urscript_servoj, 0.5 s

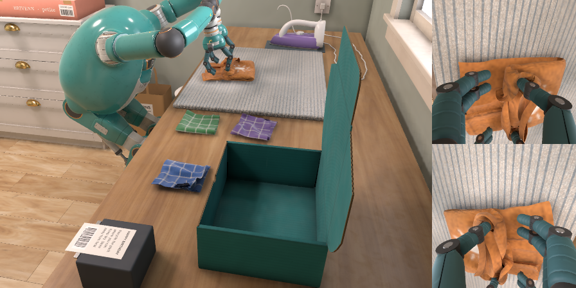R joints 133 61 -71 116 95 -92 -101, 497 -74 825, 22 4 -97, -97 -10 -23, 41, tips 0 -29 145, 12 28 146, -12 28 146. L joints 146 59 -85 117 -81 86 95, 480 63 826, 23 3 -97, 97 10 23, 40, tips 0 29 146, 12 -28 147, -12 -28 146. Torso joints 230. Base. Camera 807 -1526 1382, -19 83 -53, 98 22 0
servoj([2.3257, 1.0700, -1.2385, 2.0248, 1.6528, -1.6085, -1.7630]) # right
rq_move(173) # right
set_thumb([0.000, -0.029, 0.145]) # right
set_index([0.012, 0.028, 0.146]) # right
set_middle([-0.012, 0.028, 0.146]) # right
servoj([2.5510, 1.0339, -1.4895, 2.0475, -1.4062, 1.5055, 1.6583]) # left
rq_move(173) # left
set_thumb([0.000, 0.029, 0.146]) # left
set_index([0.012, -0.028, 0.147]) # left
set_middle([-0.012, -0.028, 0.146]) # left
set_torso([0.230])
set_base([0.000, 0.000, 0.0000])

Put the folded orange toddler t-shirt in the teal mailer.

servoj([2.3236, 1.0595, -1.2356, 1.9949, 1.6896, -1.6241, -1.7807]) # right
set_thumb([0.000, -0.029, 0.146]) # right
servoj([2.5433, 1.0306, -1.4811, 2.0226, -1.3638, 1.5153, 1.6347]) # left
set_thumb([0.000, 0.030, 0.146]) # left
set_index([0.012, -0.028, 0.146]) # left
